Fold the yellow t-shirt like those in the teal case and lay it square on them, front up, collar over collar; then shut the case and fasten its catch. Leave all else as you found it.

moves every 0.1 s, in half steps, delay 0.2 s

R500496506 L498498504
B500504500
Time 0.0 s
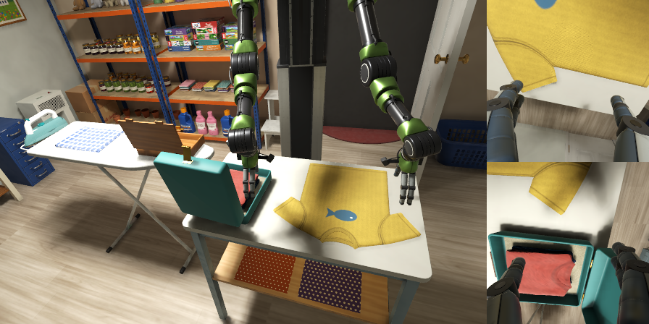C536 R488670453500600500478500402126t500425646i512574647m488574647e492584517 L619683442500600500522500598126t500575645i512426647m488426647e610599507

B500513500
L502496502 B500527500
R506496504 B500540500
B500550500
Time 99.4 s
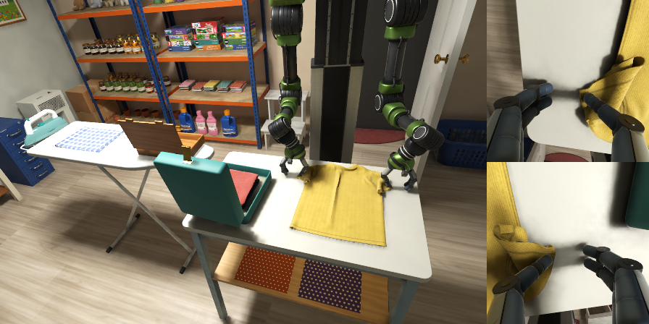C536 R532705505493600503407492535046t500468646i512530646m488531647e545651592 L633705468507600497406507535047t500533646i512469647m488469647e647653550

R483500517 L526500504500500498500
R483500517 L524500502
R483500517t500501499 L524500502t500498500
R483500517 L524500502
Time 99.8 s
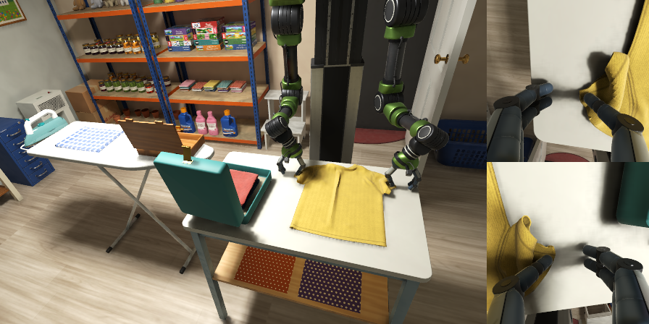C536 R529705508493600503407492535046t500468646i512530646m488531647e546651594 L637705468507600497406507535047t500533646i512469647m488469647e648653550

R483500517 L524500504t500498499
R483498517 L524498502
R483498517 L524500502
R483500517 L524498502
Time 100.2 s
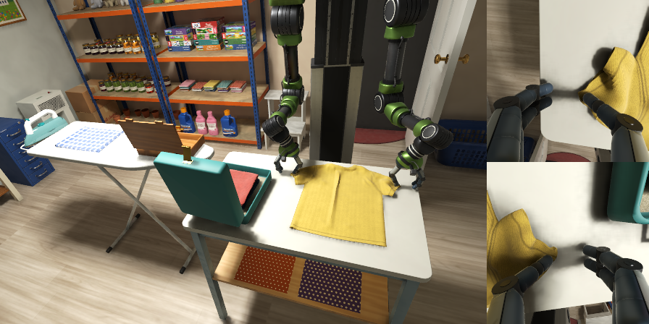C536 R526705511493600503407492535045t500469645i512530646m488531647e548651595 L641705469507600497407508535045t500531645i512469647m488469647e648653550

R483502517t500499501 L524500502t500501500
R483502517 L522500502
R483502517 L522500502
L516500503
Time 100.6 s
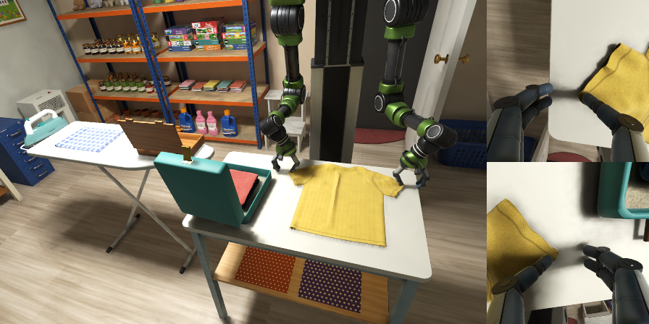C536 R523705513493600503406492535046t500468645i512530646m488531647e549650595 L645705469507600497407508535045t500531645i512469647m488469647e648653549

R493502509 Lt500501501
Rt500501500
hold
hold
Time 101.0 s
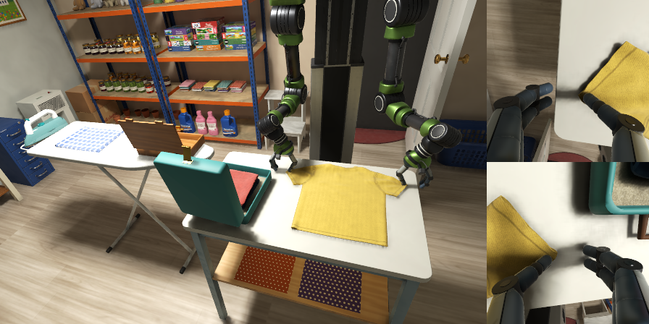C536 R522705515493600503406492535047t500467646i512530646m488531647e550650595 L647705469507600497407508535046t500533645i512469647m488469647e648653549

R500494502m500499500 L500498502500496502500t500499500i500501500m500501500
R500486502t500505499i500498500m500496499 L500494502500492504500t500495499i500503499m500503499
R500476502t500501500i500500501m500499500 L500488502503488508500t500498500i500501500m500501500
R500466500t500501500m500499500 L500484502503486510500
R502462498500500498500 L500486502503486510500t500501500
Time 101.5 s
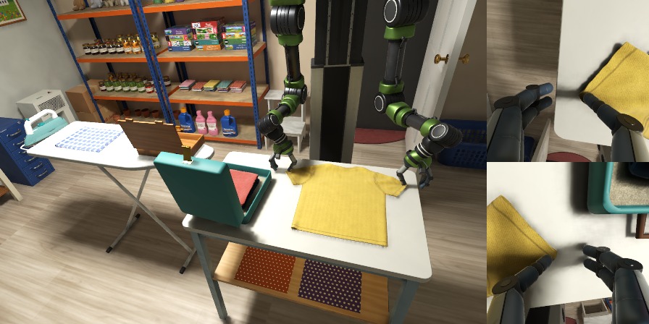C536 R521704515493600503407492535043t500469645i512530646m488530647e550650595 L647705469506600498406506532043t500530645i512471646m488470646e648653549

R503458490498500496500 L496490502502488506500
R508460475498500494500 L492494505500490502500
R513462457498500494500 L487494507
R516468447498502494500 L483496509
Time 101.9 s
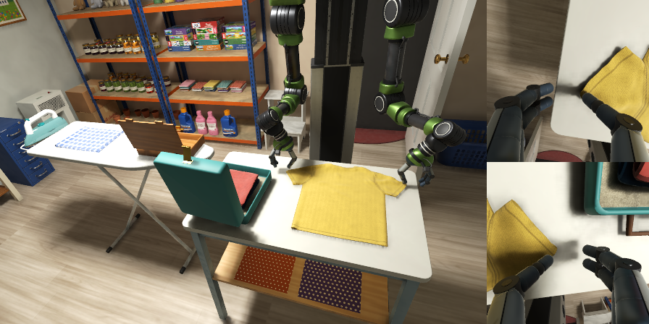C536 R522698514494600502406493535044t500469646i512530647m488530647e549651594 L647703469501600500403501525043t500531645i512470647m488470647e648653549

R518474442 L479496508500496498500
R516482447498500496500 L481498508
R515486455498500496500 L485498507
R510492471
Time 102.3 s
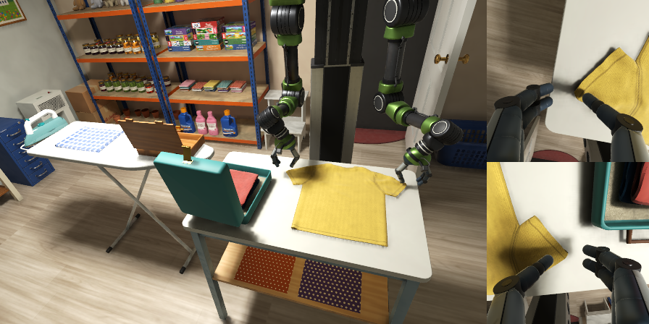C536 R524693505496600501407496536044t500469646i512530647m488530647e545652587 L644702470502600500403502522043t500531645i512470647m488470647e648653551

L494500504
R502498496 L498500502
hold
hold
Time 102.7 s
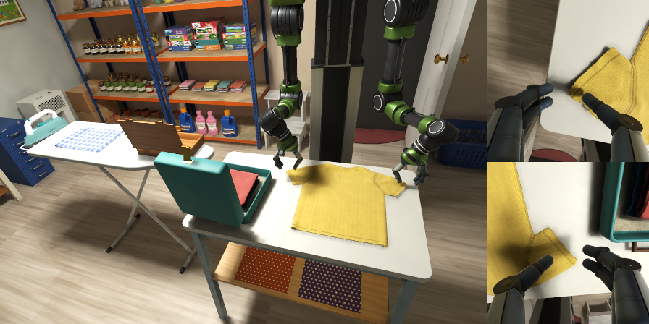C536 R526692500498600501406498535044t500469646i512530647m488530647e543652584 L642702470502600500402502522043t500531645i512470647m488470647e648653552

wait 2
L496498500 B500500502
L492498499500502500500 B500500505
L486498497500504500500 B500500508
L482500495500506500500 B501500511
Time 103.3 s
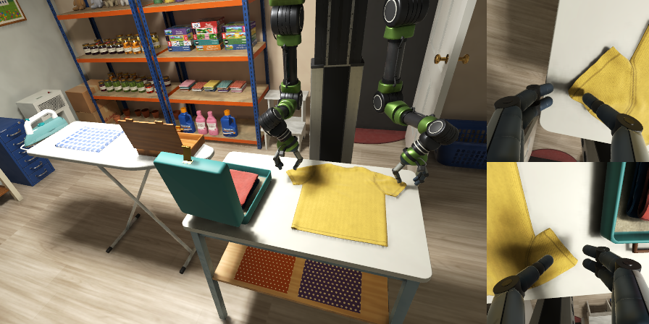C536 R526692500498600501406498535044t500469646i512530647m488530647e543652584 L643702470502600500402502521043t500531645i512470647m488470647e648653552

L477500494500506500500 B501500513
L473500492500506500500 B501500515
L469498492498508500500 B501500517
L465498493498508500500 B501500519
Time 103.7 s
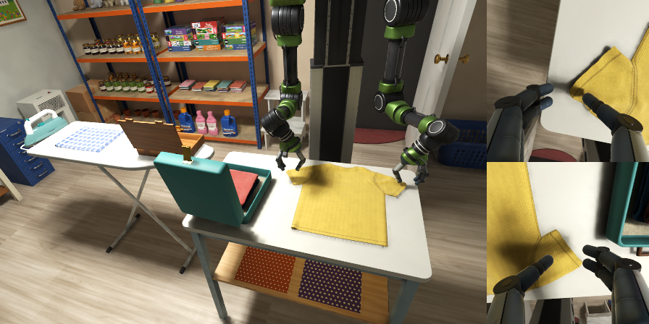C536 R529692497498600501405498532044t500469646i512530647m488530647e543652582 L643702470503600500402503521043t500531645i512470647m488470647e649653552

L461498491498510500500 B501500521
L459500487500510500500 B501500522
L457498487500512502500 B501500524
L455500485500512502500 B501500524
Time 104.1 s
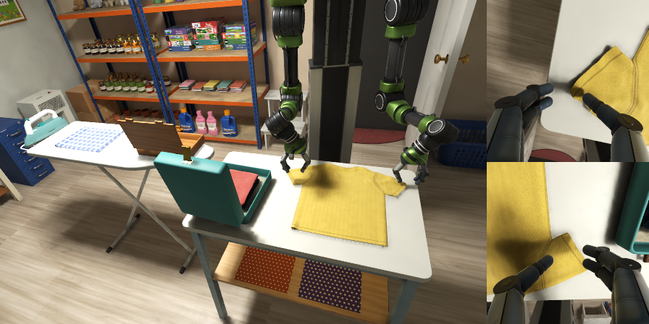C536 R534692493498600500403498526044t500469646i512530647m488530647e543652578 L643702471503600499402503521043t500531645i512470647m488470647e651653553

L455498487500512502500 B502500525
L453498488500512500500 B502500525
L453498488500512500500 B501500525
L453500488500512500500 B501500524
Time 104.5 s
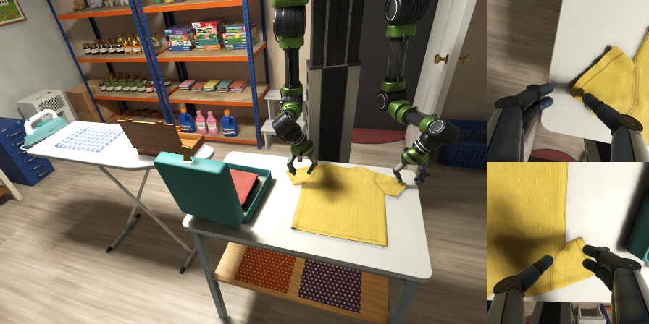C536 R541692488498600500402498519044t500469646i512530647m488530647e544652573 L644702471502600500402502521043t500531645i512470647m488470647e652653553

L457500489500512500500 B501500524
L459498487500510500500 B502500523
L461498487500510502500 B501500522
L463498489500510502500 B501500520
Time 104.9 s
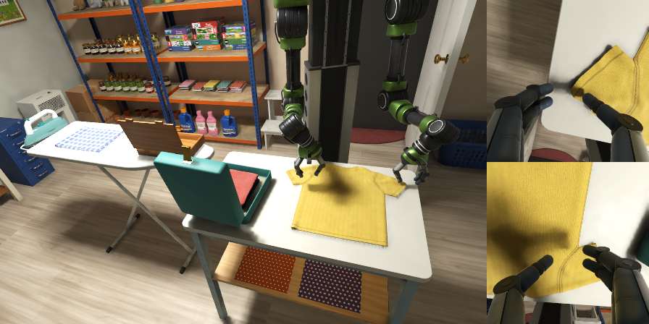C536 R547692484498600500401498512044t500469646i512530647m488530647e544652569 L644702471503600500402503521043t500531645i512470647m488470647e654652553

L465500491498510502500 B501500518
L469498492498508500500 B501500515
L473498492498506500500 B501500513
L477498494500504500500 B501500511
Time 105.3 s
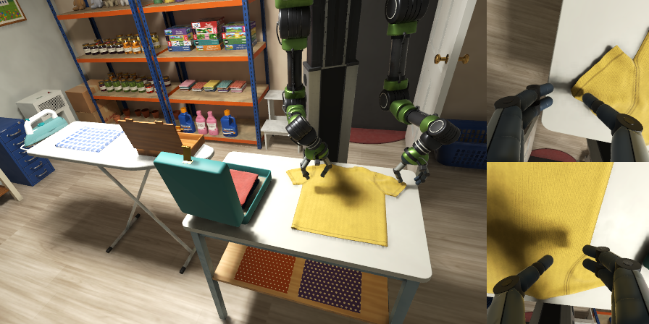C536 R553692481498600500400498507044t500469646i512530647m488530647e545652566 L643702471502600499402502521043t500531645i512470647m488470647e655652553

L482500497500504500500 B501500509
L488500499 B500500507
L492500501500502500500
L496498500
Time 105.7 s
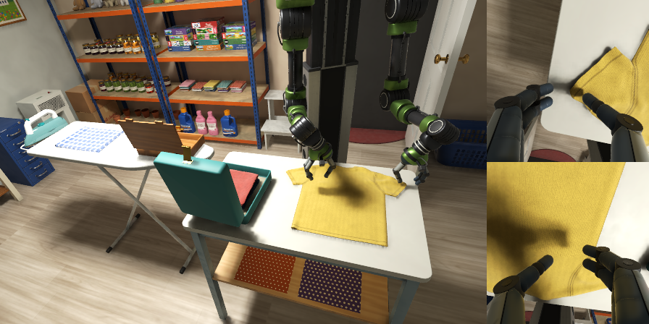C536 R555692479498600500400498505044t500469646i512530647m488530647e545652564 L643702471503600500402503521043t500531645i512470647m488470647e655652553

hold
hold
hold
R503498492500502500500
R506498479500506500500
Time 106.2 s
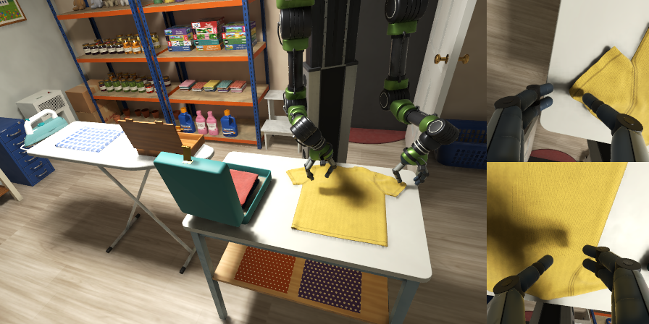C536 R555692479498600500400498504044t500469646i512530647m488530647e546652564 L643702470502600500402503521043t500531645i512470647m488470647e655652553

R510498469500508500500
R511498461500510500500
R514498453500510500500
R520498444500512500500
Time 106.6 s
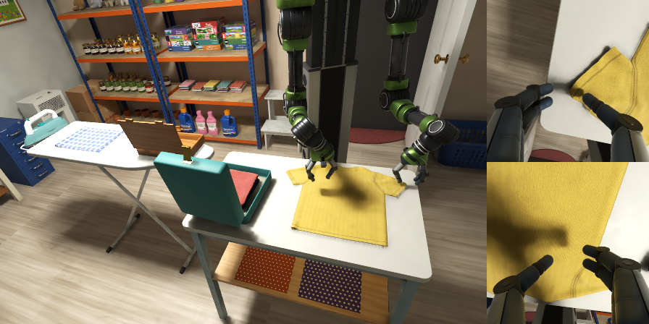C536 R556692476498600500400498508044t500469646i512530647m488530647e545653560 L643702470502600500402502521043t500531645i512470647m488470647e655652553

R525496434500514500500
R532496423498516498500
R539496413498518498500
R545498402498520498500
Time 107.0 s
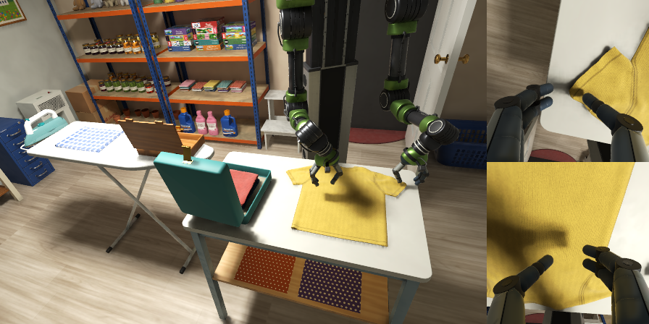C536 R560692466498600501401498515044t500469646i512530647m488530647e545653551 L643702470502600500402503521043t500531645i512470647m488470647e655652553

R552498394500520500500
R556498389498520500500
R559498387498520500500
R561498387498518498500
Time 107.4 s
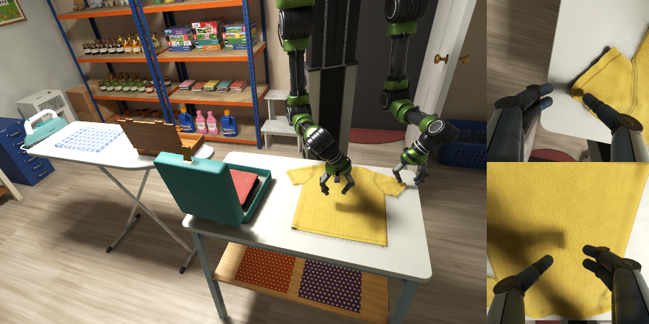C536 R567691449498600501403498526044t500469646i512530647m488530647e546651535 L643702470503600500402503521043t500531645i512470647m488470647e655652553

R562502389498512498500
R562508393
R563514403498502500500
R559518411
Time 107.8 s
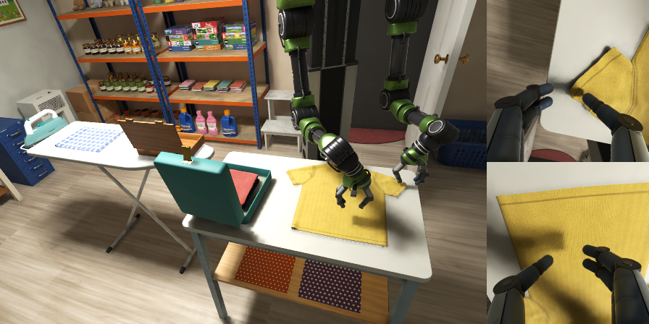C536 R577692430499600501406498535044t500469646i512530647m488530647e550645518 L643702470503600500402503521043t500531645i512470647m488470647e655652553

R554518422
R549518430
R543516438
R536514449
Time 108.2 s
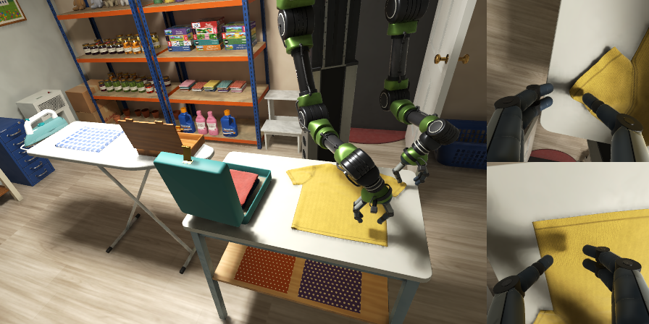C536 R587695414498600501406498535044t500469646i512530647m488530647e555636503 L643702470503600500402503521043t500531645i512470647m488470647e655652553

R523508466
hold
R504500498
hold
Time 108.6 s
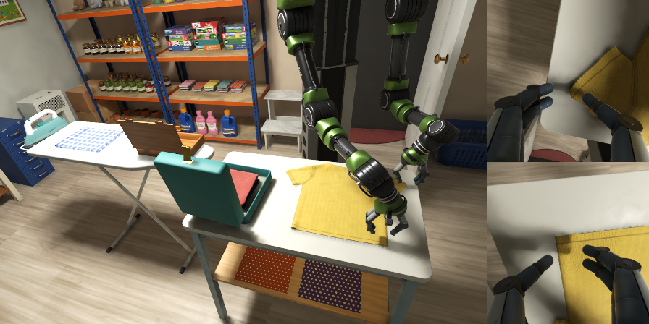C536 R593698406498600501406498535044t500469646i512530647m488530647e558630495 L643702470502600500402502521043t500531645i512470647m488470647e655652553

hold
R500504502 L498502502
R502510502 L496504502
R504518502 L494506502
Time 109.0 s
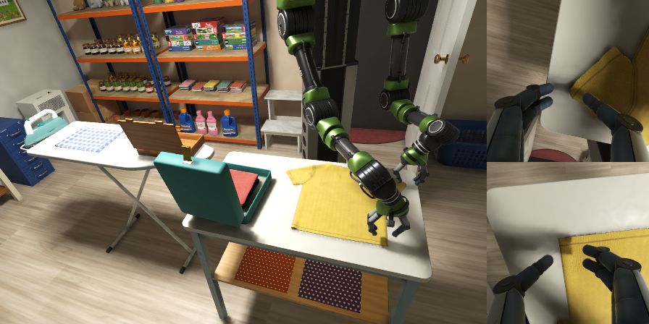C536 R593698406498600501406498535044t500469646i512530647m488530647e558630495 L643702471502600500402502521043t500531645i512470647m488470647e655652553

R506524502 L492508503
R508526499 L492510503500502500500
R508528499 L492512503
R506524502 L492510503
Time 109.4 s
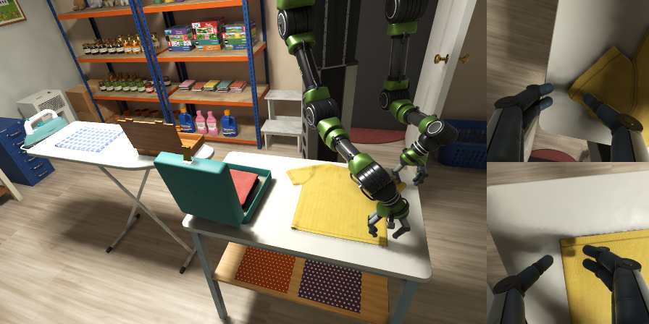C536 R594701406498600501406498535044t500469646i512530647m488530647e559629494 L642704471502600500402502521043t500531645i512470647m488470647e655652554

R504518502498502498500 L494508504
R502510502
hold
R500500502500500500500
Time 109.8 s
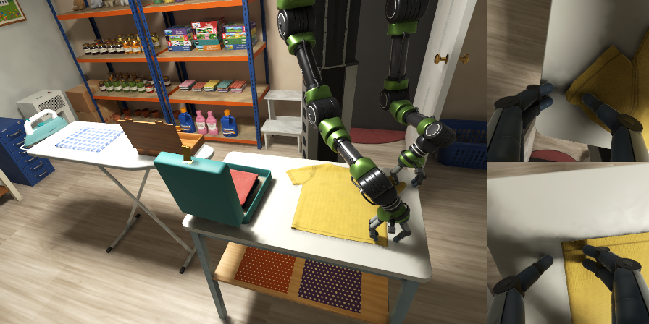C536 R595705405499600500406499535044t500469646i512530647m488530647e560628493 L641705471502600500402502522043t500531645i512470647m488470647e655652554

hold
hold
hold
hold
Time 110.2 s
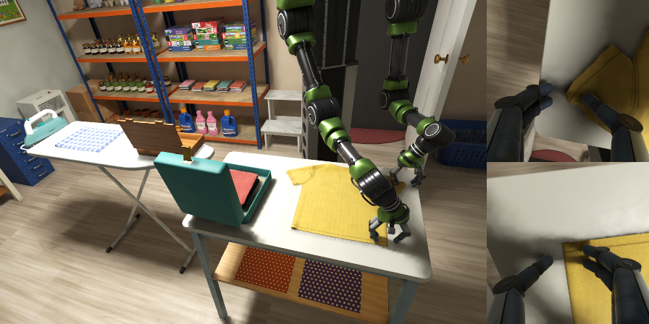C536 R595706405499600500407499536044t500469646i512530647m488530647e560627493 L641706471502600500402502522043t500531645i512470647m488470647e655652554

R498502504 L498502500
R498504504 L500504500
R498506502 L500506502
R498506502 L500506502
Ri500499500
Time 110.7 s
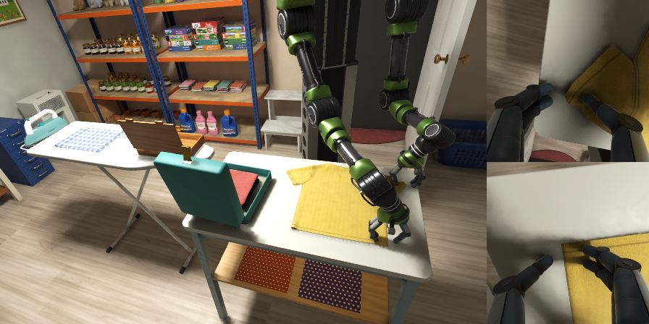C536 R595706405499600500407499536043t500469646i512530647m488529647e560627493 L641706471502600500402502522043t500531645i512470647m488470647e655652554

L500506502500500500500
R500506502m500501500 L500504502t500501501
hold
hold
Ri500499500 Lt500502501
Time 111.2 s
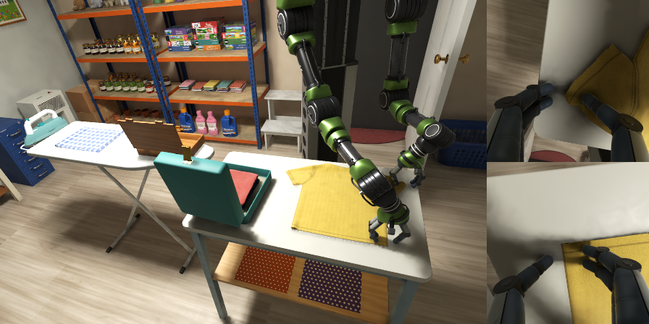C536 R595706405498600500407498536043t500469646i512530647m488529646e560626492 L641706471501600500402502522043t500530645i512470647m488470647e655652554

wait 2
R498504502t500505500i500495500m500496500 Lt500495500i500505500m500505500
R494504504 L496504502
R492504505t500505500m500496500 L494504502i500505500m500505500
R492504507t500505500i500495500m500496500 L492504503t500495500i500505500m500505500
R492504507t500505500i500496500m500496500 L492504503t500495500i500505500m500505500
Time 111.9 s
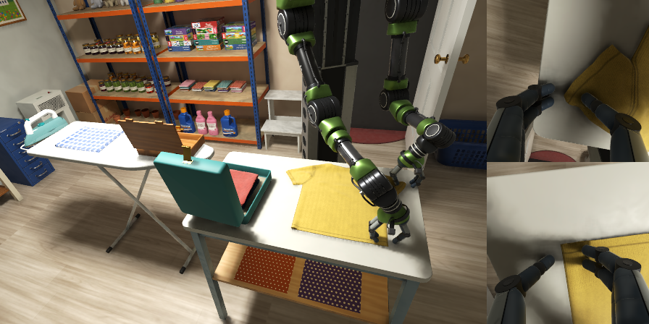C536 R595706405498600500407498536037t500473646i512527646m488527646e560627493 L640706471501600500402501522036t500527645i512474647m488474647e655652554

R492504507t500505500i500496500m500496500 L492504503i500505500m500505500
R492504507t500505500i500496501m500496501 L492504503t500496500i500505500m500505500
R492504507t500505500i500496501m500496501 L492504505t500496500i500505500m500505500
R492504507t500505500i500496501m500496501 L492504505t500496501i500505500m500505500
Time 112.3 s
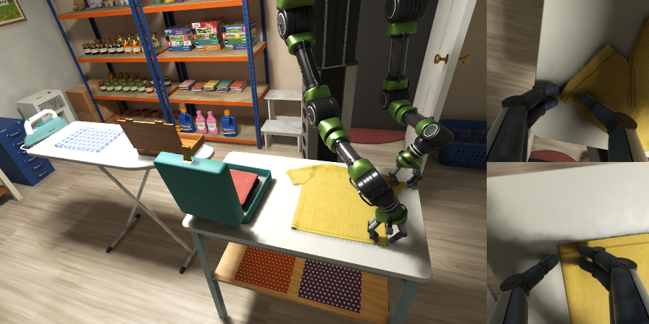C536 R593706406499600500407499536027t500479645i512523646m488522646e559628494 L639706471502600500402502522026t500522645i512480647m488479647e655652554

R492504507t500505500i500495500m500496500 L492504503t500496501i500505500m500505500
R492504505t500505500i500495500m500496500 L494504502t500496501i500505500m500505500
R492504505t500505500i500495500m500496500 L494506502t500496500i500505500m500505500
R492504507t500505500m500496500 L494506504t500496500i500505500m500505500
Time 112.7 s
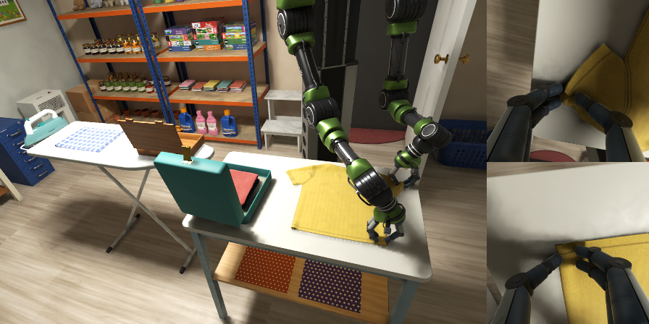C536 R592706406499600500407499536016t500485646i512518646m488517646e558629494 L638706472502600500402502522015t500517645i512485647m488485647e655652554

R492504507t500505500i500496501m500496501 L492506505t500496500i500505500m500505500
R492504507t500505500i500496501m500496501 L492504505t500496501i500505500m500505500
R492506507t500505500i500496501m500496501 L492504505t500497501i500505500m500506500
R492506505t500506500i500495500m500495500 Lt500496501i500506500m500506500
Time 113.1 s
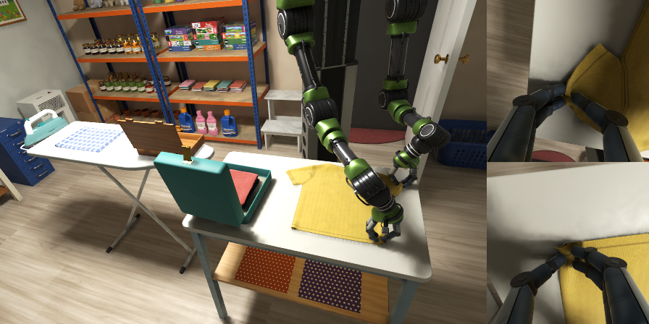C536 R591706407499600500407499536005t500490646i512512646m488512646e558630495 L636706472502600500402502522004t500512645i512491647m488490647e654652555

Rt500506500i500495500m500495500 Lt500496501i500506500m500506500
R498504504t500506499i500495500m500495500 L498506502t500496500i500507499m500506499
Rt500505499i500495500m500495500 L500506502t500493497i500508497m500507497
Rt500502499i500494500m500499500 Lt500481490i500517491m500517491
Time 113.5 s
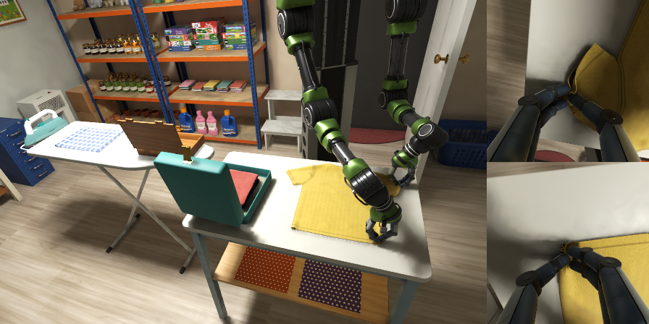C536 R590706407499600500407499536000t500494647i512508647m488508647e557630496 L635706472502600499402502522000t500508646i512494648m488494648e654652555

Rt500505498i500498499m500498499 Lt500472482i500525485m500525486
Rt500516492i500489495m500489495 Lt500470480i500527484m500527484
Rt500527484i500481490m500480490
Rt500533477i500475486m500475486 Li500525485m500526485
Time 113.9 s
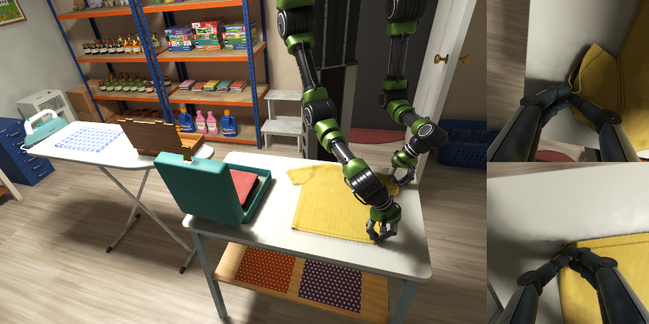C536 R590706407499600500407499536000t500495647i512506647m488507647e557630496 L635706472502600500402502522000t500506644i512497647m488496647e654652555

L500502502
hold
hold
hold
Rt500530479
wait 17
R498500504500500498500 L500494502
R498498504 L498486502500500498500
R496494504500500496500 L496478504
R496490504498498496500 L494470504498500498500
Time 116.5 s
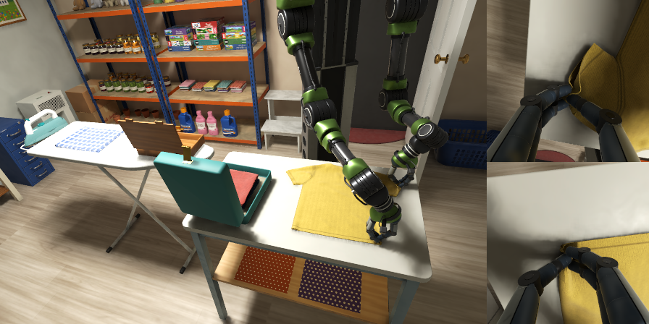C536 R590706407500600500407500536000t500497645i512505646m488506646e557631496 L635705472502600500402502522000t500506644i512497647m488496647e654652555

R494486504498498494500 L490464507498500498500
R494482504497498492500 L487460507498500496500
R492478505497500492500 L481454510
R488476507497500490500 L475452510500500496500
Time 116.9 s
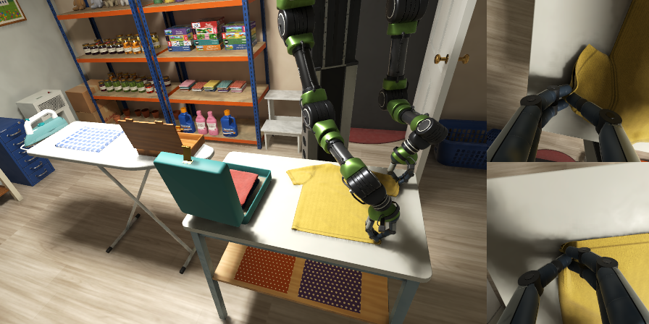C536 R589704407503600499406503535000t500497645i512505646m488505646e556632498 L634700473504600499402504522000t500506644i512497647m488496647e654652556

R485476509495500490500 L465448515500500496500
R481476510495500488500 L455448518498500494500
R477478510495500488500 L446450522
R475480512497500488500 L440454525498500496500
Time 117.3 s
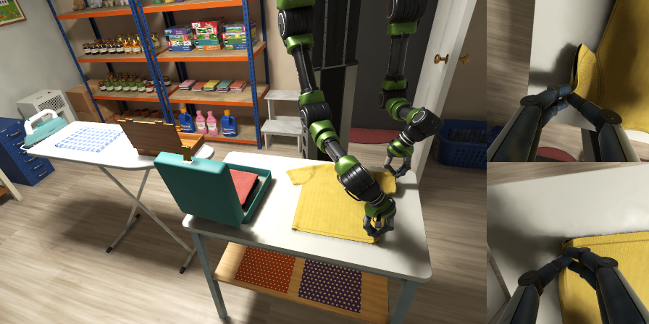C536 R587700408508600497407509535000t500497645i512505646m488505646e553635501 L629692475506600498403507522000t500506644i512497647m488496647e653652556

R475482510497500488500 L436462525500500496500
R475486512497500490500 L436468525500500496500
R477488510495500490500 L440476525500500496500
R477492510497500492500 L444482522
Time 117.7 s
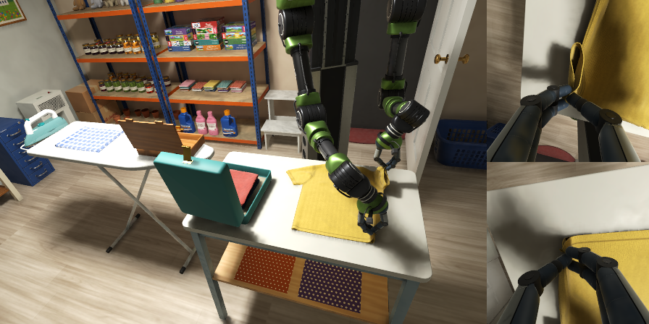C536 R583697410515599495407516534000t500497645i512505646m488505646e550638505 L619685478509600497403510522000t500506644i512497647m488496647e652652557

R481492510497500492500 L451488520498500498500
R483494507498500494500 L457492517498500498500
R485496507498500494500 L463494515
R488496507 L467496515
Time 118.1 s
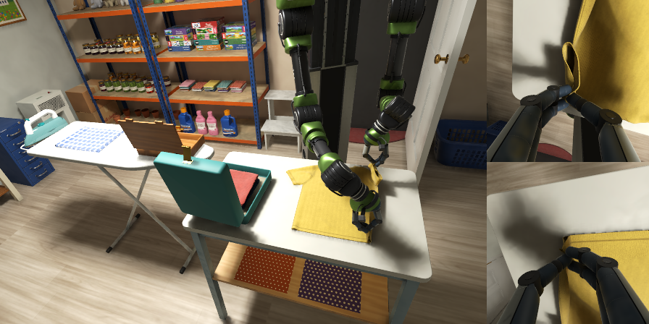C536 R580696411519598493408521534000t500497645i512505646m488505646e548639507 L610683482511599496403512522000t500506644i512497647m488496647e651652557

L479496510
R496498504 L488498507500500500500
L498498502
hold
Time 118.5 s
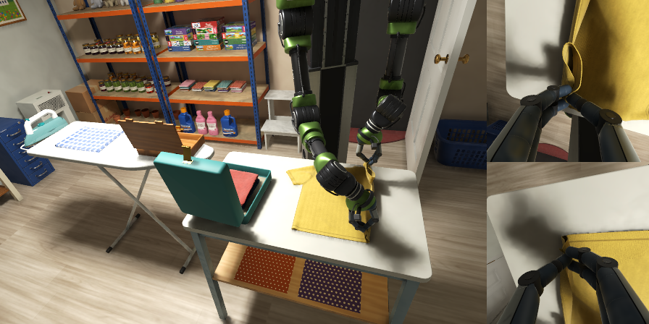C536 R578696412521597492409522534000t500497645i512505646m488505646e547640508 L606682483511599496403512522000t500506644i512497647m488496647e650652557

hold
hold
hold
hold
L502498504
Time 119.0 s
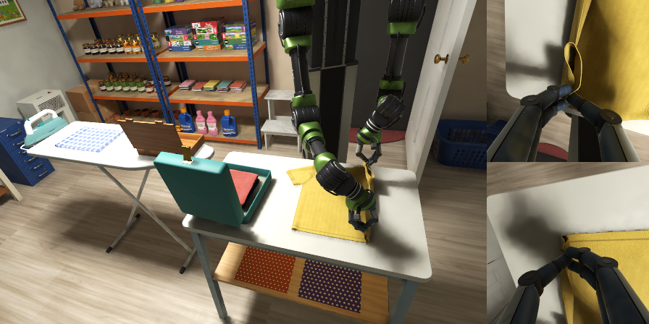C536 R578696412521597492409522534000t500497645i512505646m488505646e547640509 L606682483511599496403512522000t500506644i512497647m488496647e650652556

R502498502
hold
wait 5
R496496502498500498500 L490500505500500498500
R492496505498500496500 L481500508
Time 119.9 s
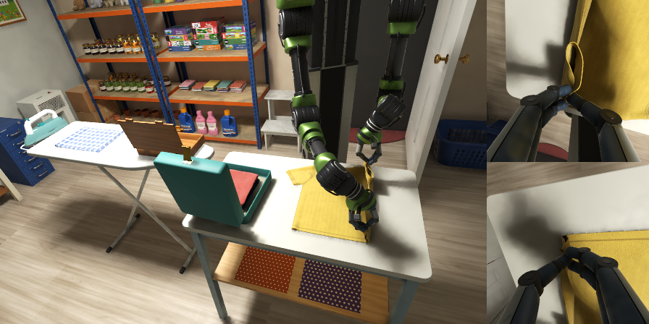C536 R578696412521597492409522534000t500497645i512505646m488505646e547640509 L606682483511599496403512522000t500506644i512497647m488496647e650652557

R486496505498500494500 L469500512498500498500
R485496507498500494500 L463500515498500498500
R483496507498502494500 L455502518498500496500
R481496510497502492500 L451504520
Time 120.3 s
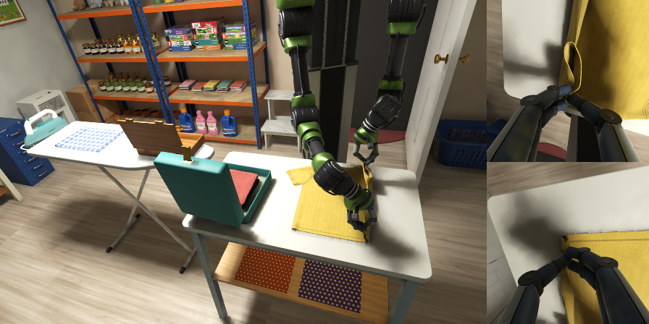C536 R577696412523597491409525534000t500497645i512505646m488505646e546641510 L602682485513599495403513522000t500506644i512497647m488496647e649652556

R479500510497502490500 L444510522498500496500
R477502510495500490500 L442516525
R477506510495500490500 L438524525498500496500
R475508512495500490500 L438530525498500496500
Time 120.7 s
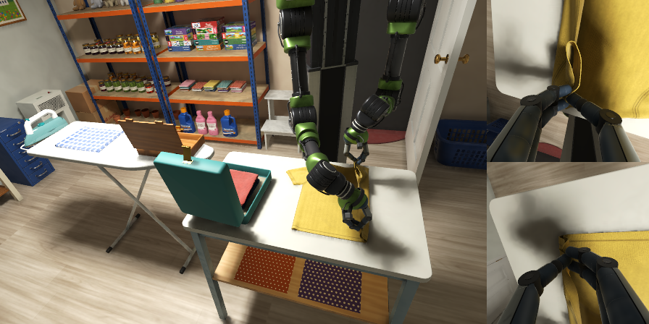C536 R573696413528595489411530534000t500497645i512505646m488505646e544642512 L593684488515599495404516521000t500506644i512497647m488496647e647652556

R477512512497500488500 L440538525498500496500
R479514512497500488500 L446542522498500496500
R483514509495500488500 L455544520
R487516507495500490500 L465544515498500496500
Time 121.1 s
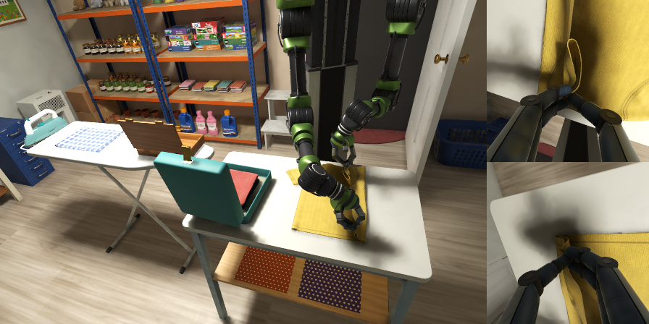C536 R569698415534593487413536533000t500497645i512505646m488505646e542643514 L583690492518598494404519521000t500506644i512497647m488496647e645652555

R490514505495500490500 L475544512
R492514505497500492500 L483540509498500496500
R494512504497500492500 L488536507
R496510504498500494500 L492530507
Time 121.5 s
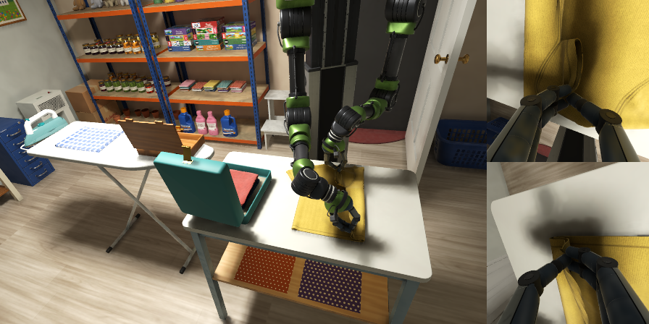C536 R567700416539591485415542532000t500497645i512505646m488505646e540643515 L578697494520598493405521521000t500506644i512497647m488496647e643651555

R498508502498500494500 L496526504500502498500
R500506502 L498522504
L500514502
L500508502
